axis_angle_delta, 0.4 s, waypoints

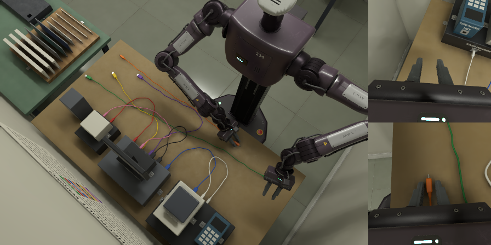R 306 137 16, 0 64 -77, 100 -1 0, 23. L 472 391 221, 63 16 -76, 25 -97 1, 29. Base. Camera 807 233 1475, -27 -24 -93, -64 77 -1

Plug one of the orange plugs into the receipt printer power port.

right position: 0.0 0.0 0.0; rotation: -0.90 -0.03 -0.43 0.1; gripper: 0.0
left position: 0.0 0.0 0.0
base: 0.0 0.0 0.0
